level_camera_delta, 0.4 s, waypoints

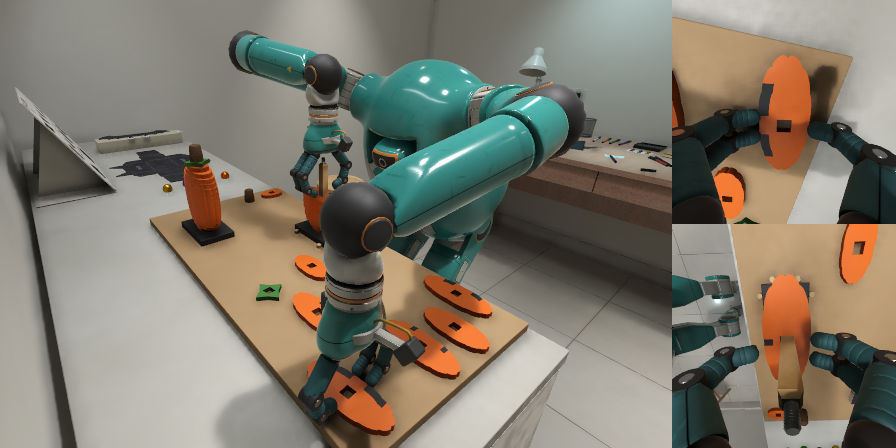R -22 287 747, 0 100 0, -76 0 -65, 51, tips 0 -34 131, 12 34 133, -12 34 133. L 20 384 313, -1 100 -1, -68 -1 -73, 46, tips 0 32 130, 12 -31 131, -12 -31 131. Base. Camera 1206, 1 44 90, 100 -1 0

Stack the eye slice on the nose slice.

R450490560500459500501t500499500i500499500m500500500 L500500500500500500483t500496497i500505499m500505499 B500500500
